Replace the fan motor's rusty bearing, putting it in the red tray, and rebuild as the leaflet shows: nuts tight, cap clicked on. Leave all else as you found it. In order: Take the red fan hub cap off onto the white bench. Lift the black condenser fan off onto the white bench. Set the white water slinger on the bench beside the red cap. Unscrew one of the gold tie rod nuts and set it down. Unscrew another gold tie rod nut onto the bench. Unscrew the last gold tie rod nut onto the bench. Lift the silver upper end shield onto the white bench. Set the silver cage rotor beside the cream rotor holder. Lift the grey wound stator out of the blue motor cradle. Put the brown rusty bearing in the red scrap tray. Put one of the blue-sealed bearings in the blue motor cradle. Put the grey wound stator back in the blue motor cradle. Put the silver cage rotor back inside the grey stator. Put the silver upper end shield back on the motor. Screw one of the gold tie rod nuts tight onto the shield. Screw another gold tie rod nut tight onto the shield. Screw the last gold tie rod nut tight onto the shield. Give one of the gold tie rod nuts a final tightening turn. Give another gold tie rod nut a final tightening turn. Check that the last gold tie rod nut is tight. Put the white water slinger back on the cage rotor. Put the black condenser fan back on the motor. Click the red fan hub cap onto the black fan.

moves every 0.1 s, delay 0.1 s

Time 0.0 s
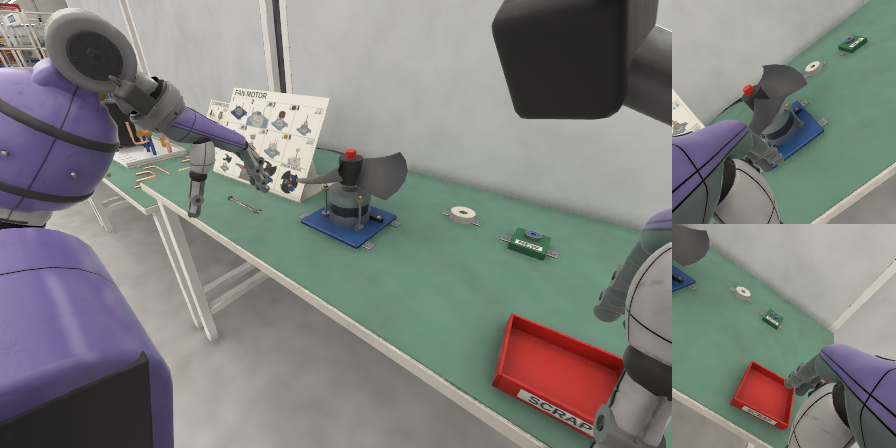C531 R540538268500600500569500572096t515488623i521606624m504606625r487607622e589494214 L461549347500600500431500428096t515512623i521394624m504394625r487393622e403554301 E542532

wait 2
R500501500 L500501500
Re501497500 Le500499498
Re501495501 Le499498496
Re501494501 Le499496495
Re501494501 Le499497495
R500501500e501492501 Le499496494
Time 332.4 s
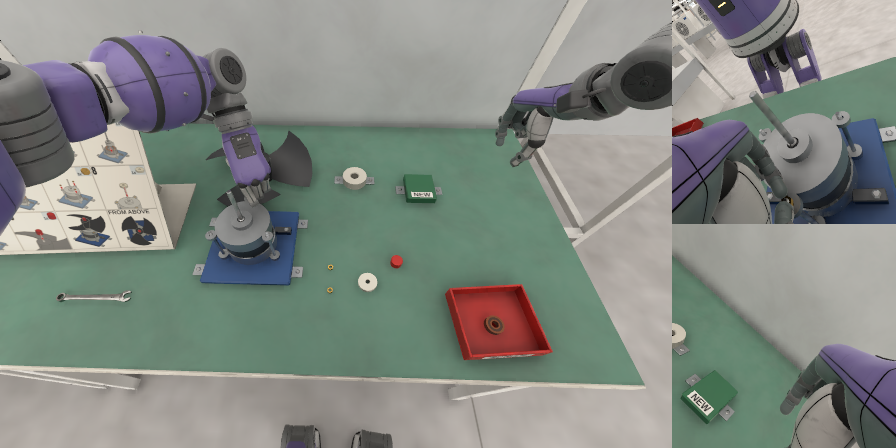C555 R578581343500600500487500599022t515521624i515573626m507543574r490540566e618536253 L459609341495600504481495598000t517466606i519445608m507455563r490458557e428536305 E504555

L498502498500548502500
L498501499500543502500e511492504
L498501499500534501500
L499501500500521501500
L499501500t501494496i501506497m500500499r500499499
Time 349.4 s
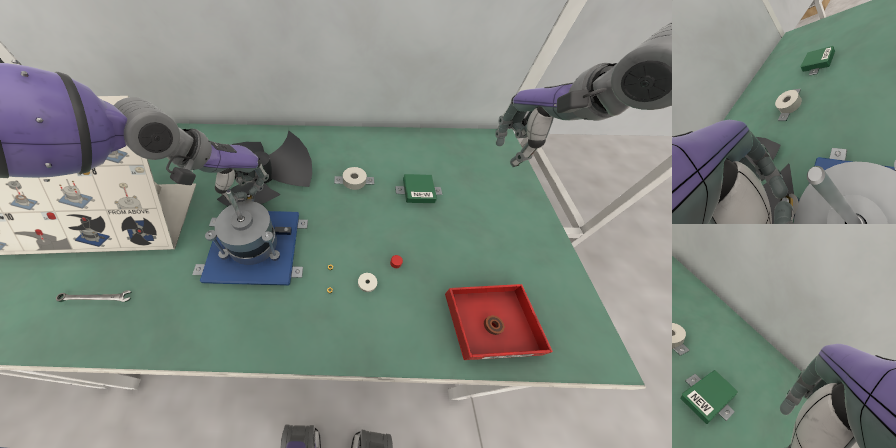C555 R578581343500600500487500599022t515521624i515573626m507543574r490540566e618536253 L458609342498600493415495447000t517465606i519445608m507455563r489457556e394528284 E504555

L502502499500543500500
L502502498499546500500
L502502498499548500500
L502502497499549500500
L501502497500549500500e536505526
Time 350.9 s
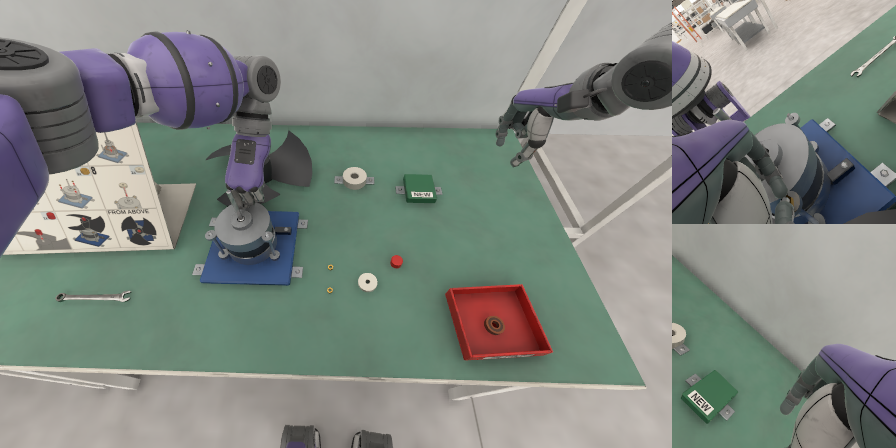C555 R578581343500600500487500599022t515521624i515573626m507543574r490540566e618536253 L458609340498600507530494595000t518466606i519445608m507455563r489457556e431534306 E504555

hold
L499501500500504501500
hold
hold
L500500500500500500500
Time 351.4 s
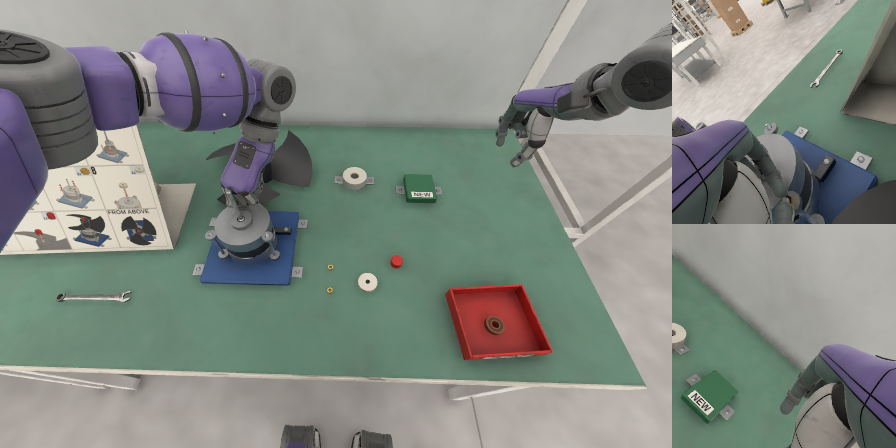C555 R578581343500600500487500599022t515521624i515573626m507543574r490540566e618536253 L458609340498600507547495588000t518466606i519445608m507455563r489457556e431534306 E504555

hold
hold
hold
L499501500500499501500t501495498i501503498
Lt500499500i500501500
L499501501t500501500i500499500
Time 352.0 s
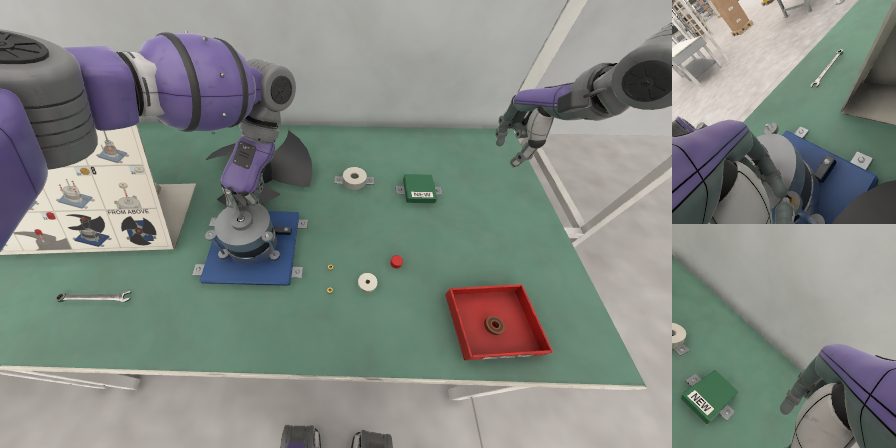C555 R578581343500600500487500599022t515521624i515573626m507543574r490540566e618536253 L458609340498600507547495588001t518466607i519445608m507455563r489457556e431534306 E504555

L499501501500496500500t500502500i500498500
L500500501500478500500t500503500i499497500
L501500501500459500500t500503500i499497500
L501500502500448500500i499495500m500501504r500501503e491507496
L500501502500447500500t500499500m500502507r501502506
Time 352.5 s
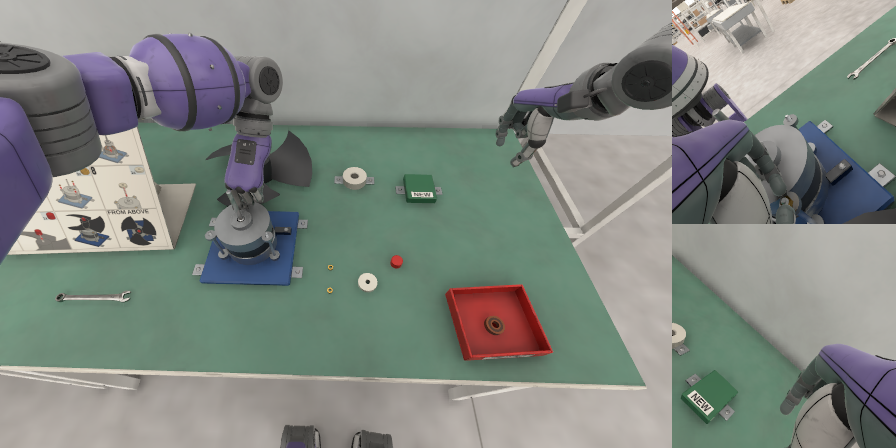C555 R578581343500600500487500599022t515521624i515573626m507543574r490540566e618536253 L458609340494600505499495600006t518469606i518441608m507455564r489457557e430537305 E504555

L500499503500448499500m500502507r501503507
L500501502500446499500m499500506r500501505e467503487
L500500502500446499500m499499504r500500504
L499500502500447500500m500500502
L499499502500446500500m500500502e458495475
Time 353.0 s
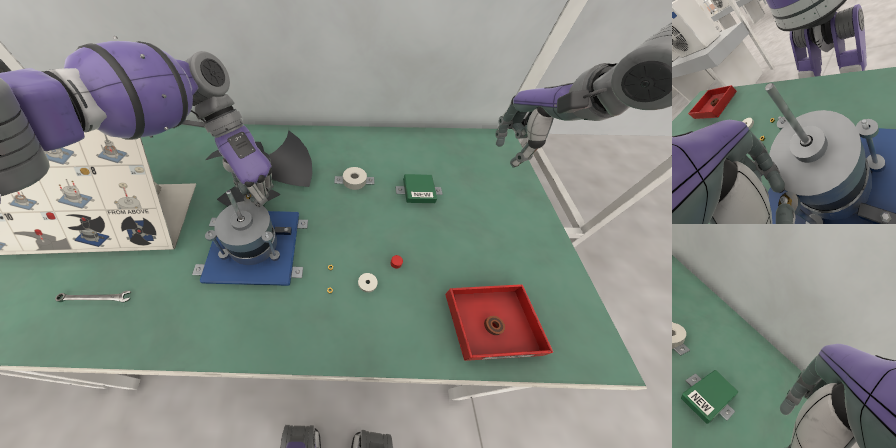C555 R578581343500600500487500599022t515521624i515573626m507543574r490540566e618536253 L458609342492600498418494557005t518468606i518438608m506457573r490459565e413538298 E504555

L498500502501447499500
L498500501501446499500
L498500500501447499500e467487472
L499499500501454499500
L499499500501460499500e484480486
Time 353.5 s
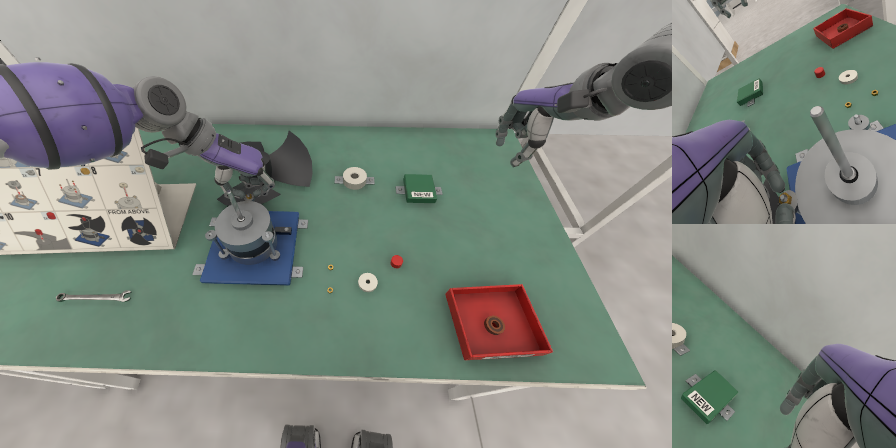C555 R578581343500600500487500599022t515521624i515573626m507543574r490540566e618536253 L458609343496600493406494468005t518468606i518438608m506457574r490459566e396532286 E504555

L499501499501464500500
L499499500501467500500e495479496
L500498499500469499500
L500500498500471499500
L499501499500469500500
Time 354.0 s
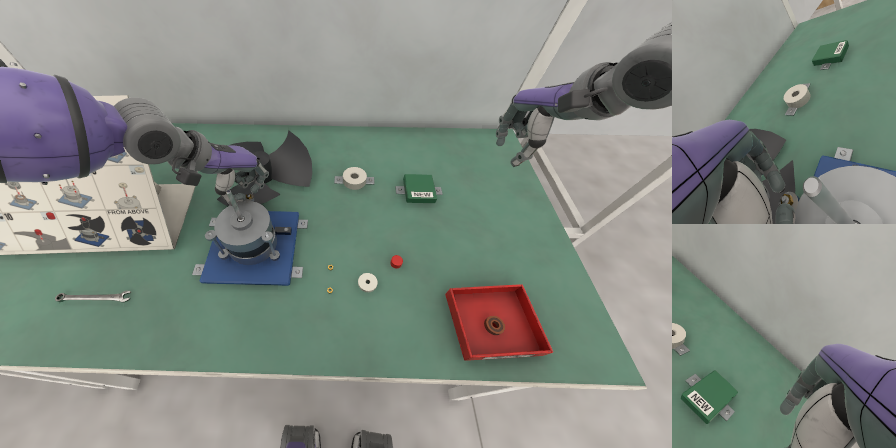C555 R578581343500600500487500599022t515521624i515573626m507543574r490540566e618536253 L457609342501600493443495418005t518468606i518438608m506457574r490459566e393524283 E504555

L499501499500465500500
L499499500500460500500e501512501
L499499500501455500500
L499499500501449500500e515510516
L499500499500447500500
